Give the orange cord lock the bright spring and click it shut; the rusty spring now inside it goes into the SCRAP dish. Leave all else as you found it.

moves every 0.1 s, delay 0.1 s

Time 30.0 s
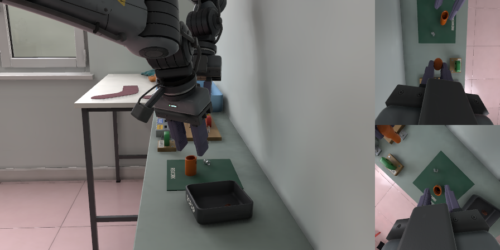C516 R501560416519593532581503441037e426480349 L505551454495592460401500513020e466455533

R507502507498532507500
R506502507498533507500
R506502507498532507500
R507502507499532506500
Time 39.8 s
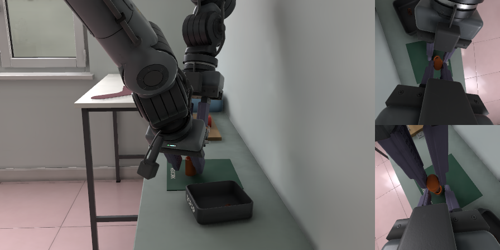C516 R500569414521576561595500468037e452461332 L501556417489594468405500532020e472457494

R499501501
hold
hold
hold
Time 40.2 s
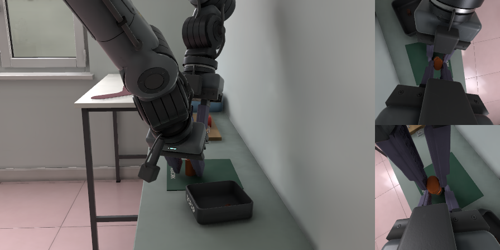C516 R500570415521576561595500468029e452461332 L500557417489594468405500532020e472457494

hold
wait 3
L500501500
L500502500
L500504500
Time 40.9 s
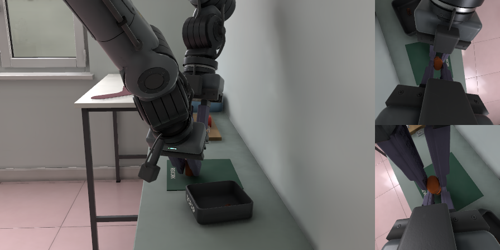C516 R500570415521576561595500468021e452461332 L501557417489594468405500532020e472457494

L500507500
L500510500
L500512499
L500513500
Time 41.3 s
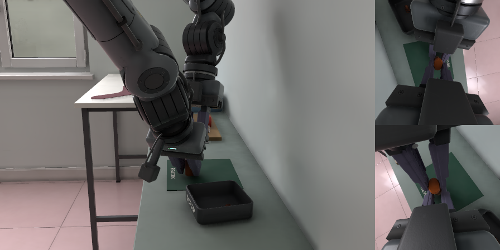C516 R500570415521576561595500468021e452461332 L500561417489594468405500532020e471457492

L500513500
L500511500
L500514501
L500516501
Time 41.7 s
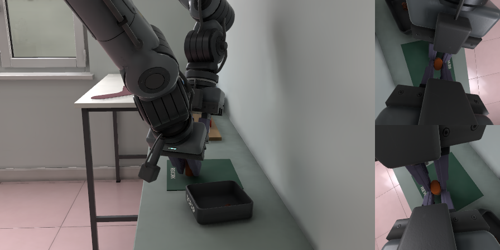C516 R500570414521577561595500468021e452461332 L501563417488593466406500533021e470458488

L499515501
L499514501
hold
L499512501
L499509501
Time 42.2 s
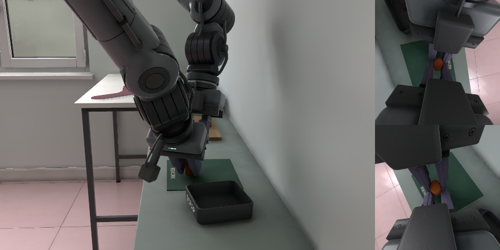C516 R500570414521577561595500468021e452461332 L501564417488593466406500533020e469458487

L499504501
L500500501
R500500500500500500500 L500497501
L500495500
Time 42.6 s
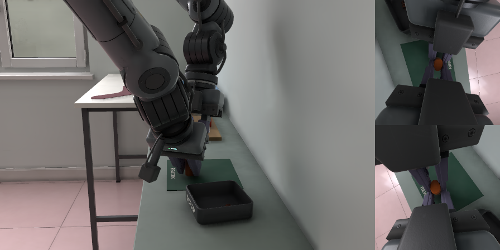C516 R500569415521576561595500468021e452461332 L501564417489594467405501532020e469458489

hold
hold
hold
hold
L500501500
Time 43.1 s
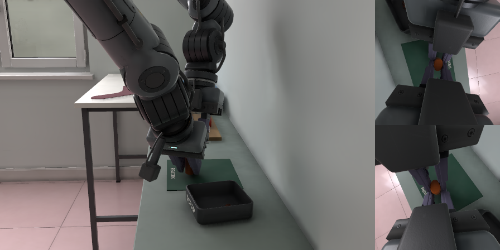C516 R500569415520576562595500469021e452460332 L501563417490594468405501532020e470458489

R500503499499500501516 L500503500500500500516
hold
L500501501
L500501501500500500500
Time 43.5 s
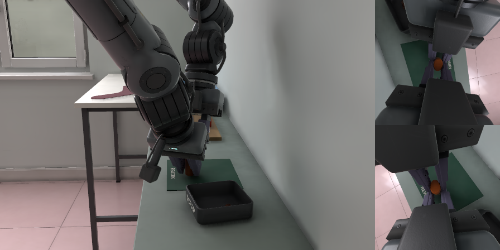C516 R500569415520576562595500469021e452461332 L501564417489594467405501532029e469458488

hold
hold
L500500500
R499497499 L500496501
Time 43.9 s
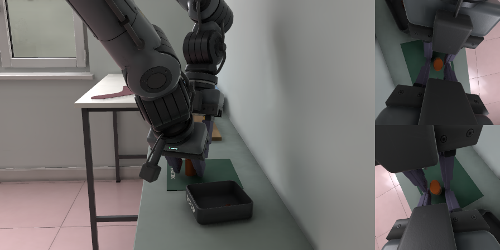C516 R500570414520577561595500469037e452461332 L501564417489594467405501532036e469458488

R499492498 L501490503500500500540
R498484496 L502480508500500500540
R497476494500500500540 L502470512500500501540
R493468488500500500540 L501461518500501501540e514488536
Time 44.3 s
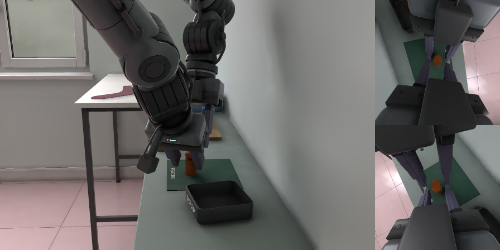C516 R499564413520577561595500469037e452458329 L501558420489594468405500532036e471458494

R489462483500500500540 L500456522500501502540
R485460479501499500540 L500457523500501502540
R483460478501499501537 L499463520501501502540
R484465479501499501500 L499474514501501501540
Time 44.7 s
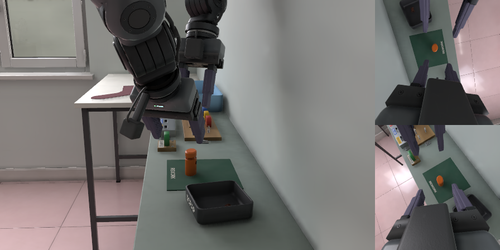C516 R494547405520576561595501469077e447448316 L501539429487594468406499533050e475452511

R487471482 L500484508500500501536
R491480488 L499494504
R495488493 L500499501
R497495498
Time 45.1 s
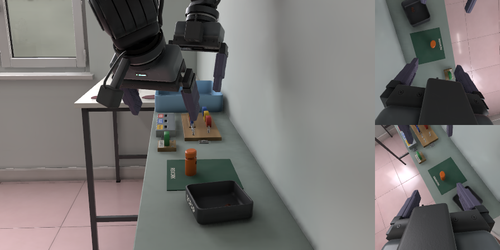C516 R489535398519576562595501470094e441436307 L501533432486594468406497533094e477449517

R499499499
hold
hold
hold
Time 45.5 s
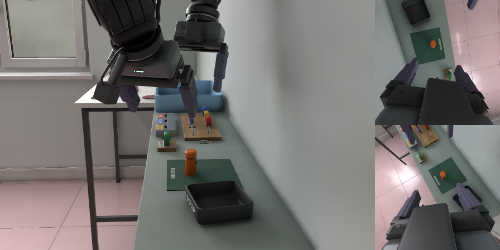C516 R489535397519576562595501470094e440435306 L501533432486594468406497533094e477449516

hold
hold
hold
hold
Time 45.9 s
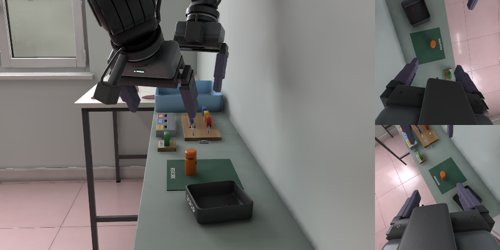C516 R489535397519576562595501470094e440435306 L501533432486594468406497533094e477449516

done
